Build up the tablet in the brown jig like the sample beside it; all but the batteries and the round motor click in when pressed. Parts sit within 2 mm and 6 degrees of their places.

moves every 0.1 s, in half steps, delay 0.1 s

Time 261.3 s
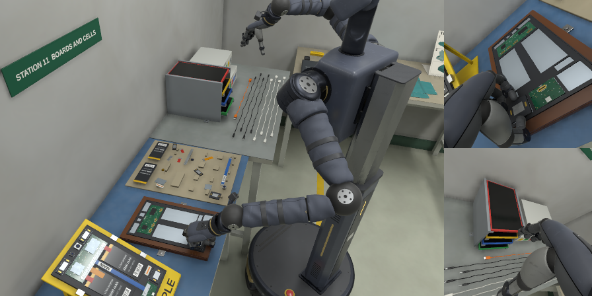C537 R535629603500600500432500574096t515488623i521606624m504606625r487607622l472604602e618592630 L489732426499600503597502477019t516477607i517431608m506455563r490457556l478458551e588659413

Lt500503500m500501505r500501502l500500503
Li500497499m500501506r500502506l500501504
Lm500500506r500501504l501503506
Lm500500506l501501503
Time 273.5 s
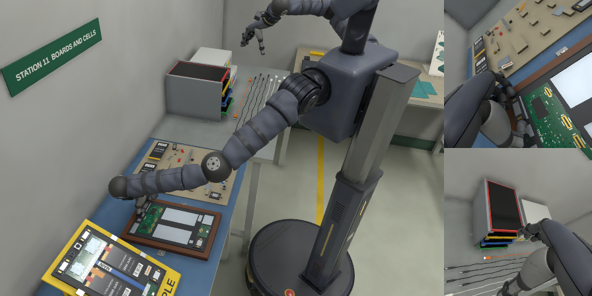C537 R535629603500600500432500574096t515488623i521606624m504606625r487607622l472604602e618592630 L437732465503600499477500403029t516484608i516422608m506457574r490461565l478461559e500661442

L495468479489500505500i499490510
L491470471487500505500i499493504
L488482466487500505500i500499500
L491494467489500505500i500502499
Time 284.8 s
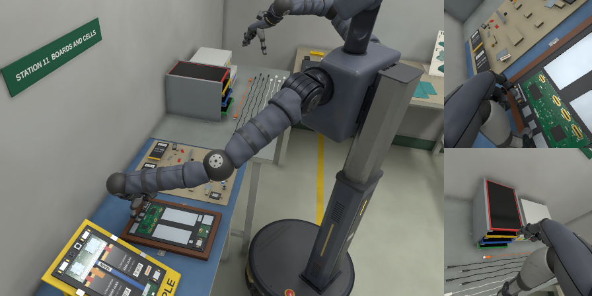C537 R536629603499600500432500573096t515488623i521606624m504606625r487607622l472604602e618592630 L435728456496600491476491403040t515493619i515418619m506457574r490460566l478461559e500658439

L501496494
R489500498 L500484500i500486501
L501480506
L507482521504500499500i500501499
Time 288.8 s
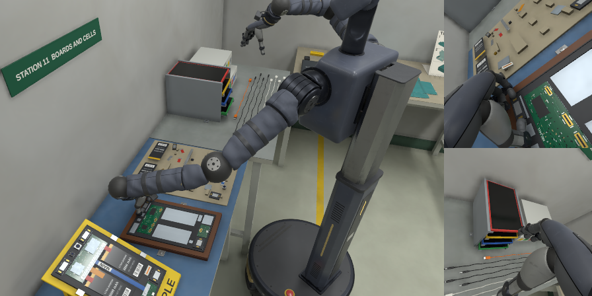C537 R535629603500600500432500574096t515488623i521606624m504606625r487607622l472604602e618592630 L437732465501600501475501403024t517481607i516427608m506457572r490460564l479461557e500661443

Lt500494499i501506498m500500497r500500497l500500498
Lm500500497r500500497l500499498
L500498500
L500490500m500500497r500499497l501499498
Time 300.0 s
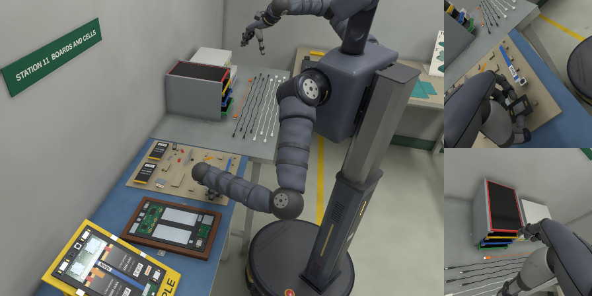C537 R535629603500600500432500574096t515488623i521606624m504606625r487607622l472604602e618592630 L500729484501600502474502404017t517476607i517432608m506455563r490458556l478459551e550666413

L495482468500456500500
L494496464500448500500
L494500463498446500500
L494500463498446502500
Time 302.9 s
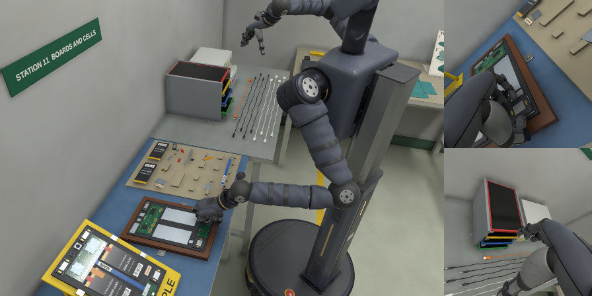C537 R535629603500600500432500574096t515488623i521606624m504606625r487607622l472604602e618591630 L494732451496600500597503476017t517476607i517432608m506455563r490458556l478459551e597675433

Lt500501500i500499500r500501500
Lt500503500i500498500r500501500
Lt500504500i500496500
Li499495500m500501504r500500503l500500503
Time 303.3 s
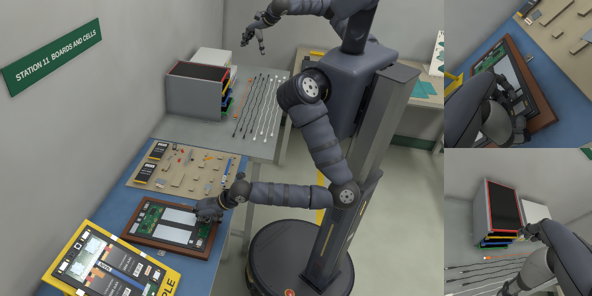C537 R535629603500600500432500574096t515488623i521606624m504606625r487607622l472604602e618591630 L494732451497600500597503476019t517477607i517431608m506455563r490459556l478459551e597675433

Lm500501507r500501503l500501503
Lm500502507r500501507l501502506
Lm500500506l500501504
Lm500500504r500501503l500500503
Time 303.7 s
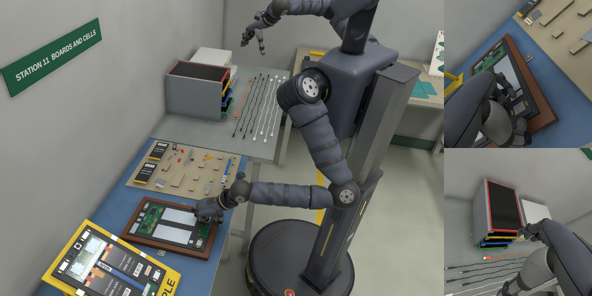C537 R535629603500600500432500574096t515488623i521606624m504606625r487607622l472604602e618591630 L494732451496600500597503476024t517480607i516426608m506457569r490460560l478460554e597675433

Lm500499503r500500502l500500502
Lr500500502
hold
L502498500t499503500i500496500r500500502l501500501
L504490499499500496500t498510508i499488511
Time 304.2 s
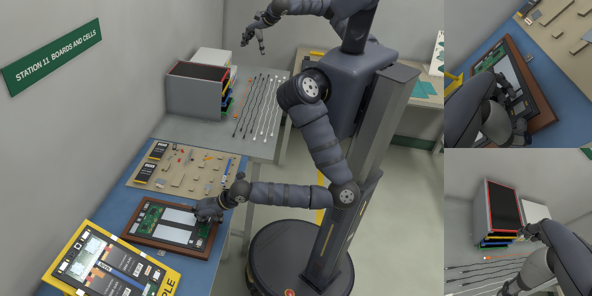C537 R535629603500600500432500574096t515488623i521606624m504606625r487607622l472604602e618591630 L494732451496600500597503476024t517480607i516426608m506456574r490460565l478461558e597675433

L507480496498500490500t498512512i499491511
L513474495499500488500i499492509
L520474496499500486500
L525478494497500486500t499501502
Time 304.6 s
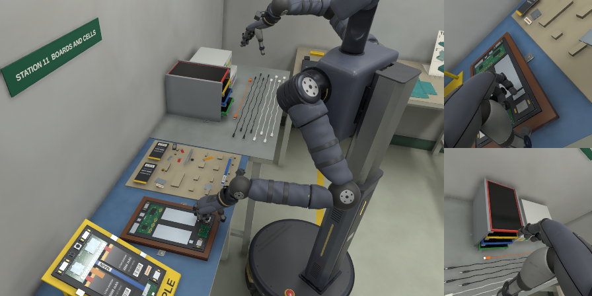C537 R535629603500600500432500574096t515488623i521606624m504606625r487607622l472604602e618591630 L496728450502600499597498476041t515492618i515415619m506456574r490460566l479461559e597673431

L527484492497500488500t500500501
L527492492497500488500
L525498492497500488500
L516504496
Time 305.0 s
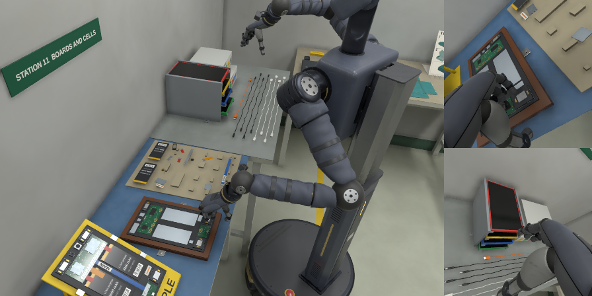C537 R535629603500600500432500574096t515488623i521606624m504606625r487607622l472604602e618591630 L502725449511599497596488476043t515493620i515413620m506456574r490460566l479461559e598670428

L504512499
L500522500502500498500
L500528500
L502532500500500498500
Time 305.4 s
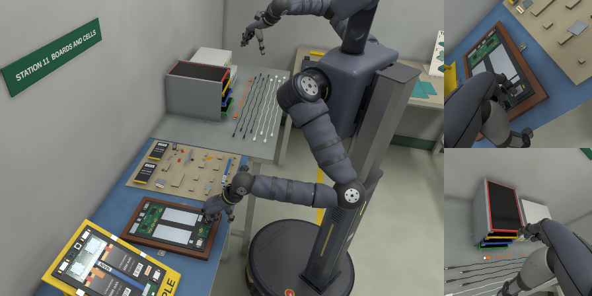C537 R535629603500600500432500574096t515488623i521606624m504606625r487607622l472604602e618591630 L504727448514599497596485476042t515493620i515414620m506456574r490460566l479461559e598669428

L506540499
L508538498i501496502
Li501494503
Li502493504
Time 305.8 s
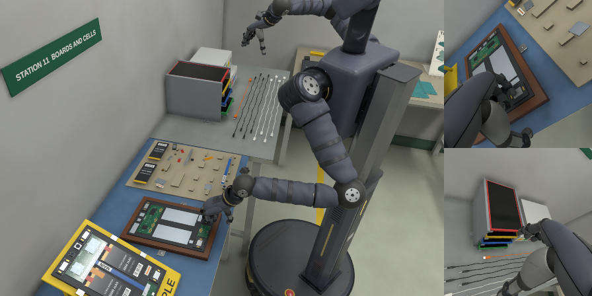C537 R535629603500600500432500573096t515488623i521606624m504606625r487607622l472604602e618591630 L503728449510599497597489476041t515493620i514418617m506456574r490460566l479461559e598670429

Li502492504
L510530498t500498497i501498498
L510510498t500495492i501502493
L508488498t500495492i501503493
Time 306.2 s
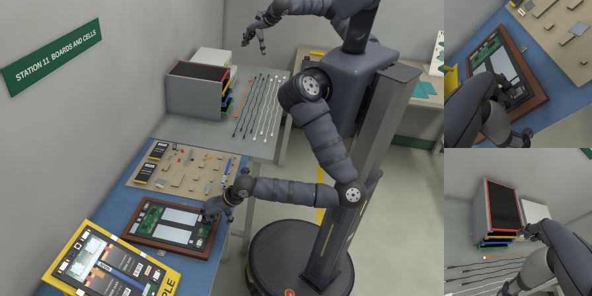C537 R535629603500600500432500573096t515488623i521606624m504606625r487607622l472604602e618592630 L503728448510599497597490476041t515492619i514417617m506456574r490460566l479461559e599670429

L500472498t500496493
L498468502t500498500i500503500r500500499
L493474522500508500500t500499498i500500499r500499500
L479478544500516502500i500500499r500499500
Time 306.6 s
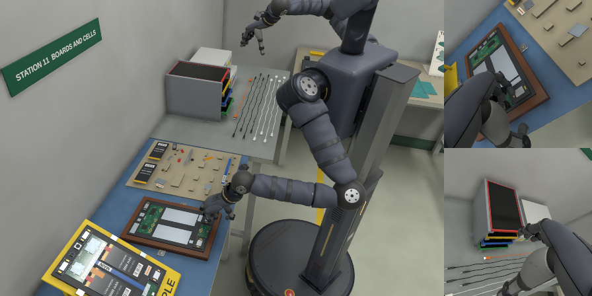C537 R534629603500600500432500574096t515488623i521606624m504606625r487607622l472604602e618592630 L504724448515599497596485476033t515486610i515420610m506456574r490460566l479461559e598669427

L466488569500522502500r500500501
L458498585500528502500
L455500592503532503500
L458500594503532503500e417538506
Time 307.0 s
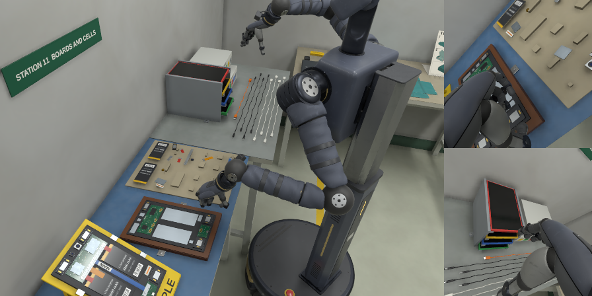C537 R534629603500600500432500574096t515488623i521606624m504606625r487607622l472604602e618591630 L498721462512599495591487462033t515486609i515420609m506456574r490460567l479461559e587673425

L458500594503530503500r500500499e415538513
L458498594503530503500e411532516
L455500592503532503500e410526518
L455500592503532503500
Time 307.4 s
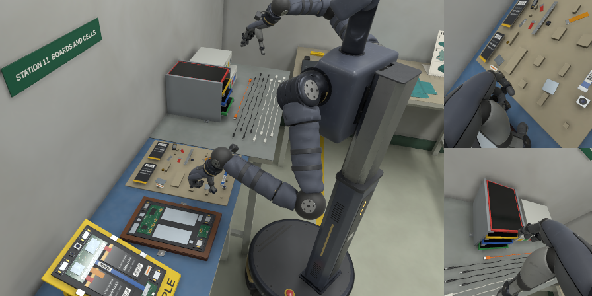C537 R535629603500600500432500574096t515488623i521606624m504606625r487607622l472604602e618592630 L488721482509599494580489441033t515486609i515420609m506456574r490460566l479461559e569681427

L457500592505530503500
L457500592505530503500
L457500592505530503500
L458498594505530503500
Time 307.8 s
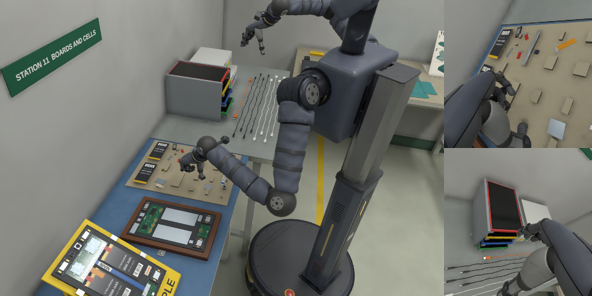C537 R535629603500600500432500574096t515488623i521606624m504606625r487607622l472604602e618592630 L479722502505600494564492424033t515486609i515420609m506456574r490460566l479461559e549685434

L457498592505532503500e419508557
L455500592505532503500
L457500592504530501500
L457498592504530501500
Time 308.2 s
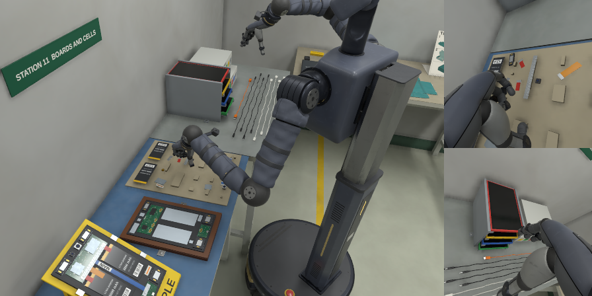C537 R534629603500600500432500574096t515488623i521606624m504606625r487607622l472604602e618592630 L470721520503600496547495412033t515486609i515420609m506456574r490460566l479461559e530686446

L457500592504530501500
L455502592505530503500
L456512594507530503500
L459524589506530501500
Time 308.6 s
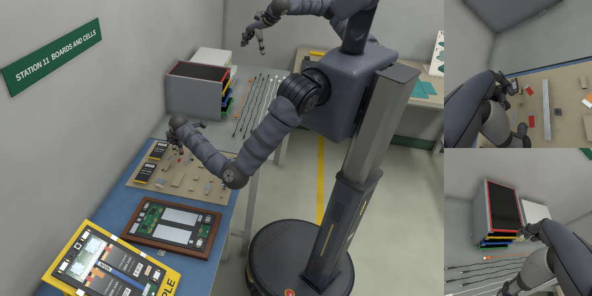C537 R534629603500600500432500574096t515488623i521606624m504606625r487607622l472604602e618592630 L460722543501600498523498403033t515486609i515420609m506456574r490460566l479461559e515684462

L467532573504524501500
L477534552502518502500
L490522527
L497508507
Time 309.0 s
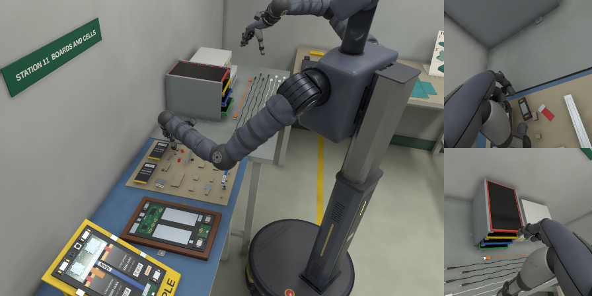C537 R534629603500600500432500574096t515488623i521606624m504606625r487607622l472604602e618592630 L452728559501600500504500400033t515486609i515420609m506456574r490460566l479461559e507680480

hold
L502500498502500500500
hold
hold
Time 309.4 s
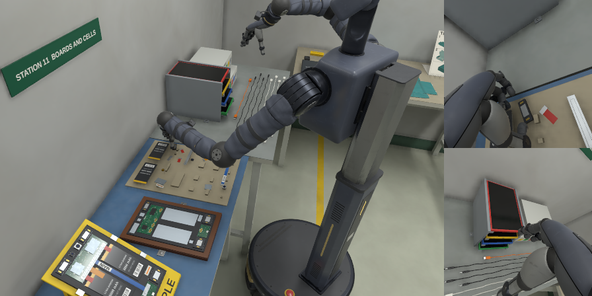C537 R535629603500600500432500573096t515488623i521606624m504606625r487607622l472604602e618592630 L452729560500600501503501400033t515486609i515420609m506456574r490460566l479461559e507680481

L498516500
L496530501500500502500
L498530502
L500522500
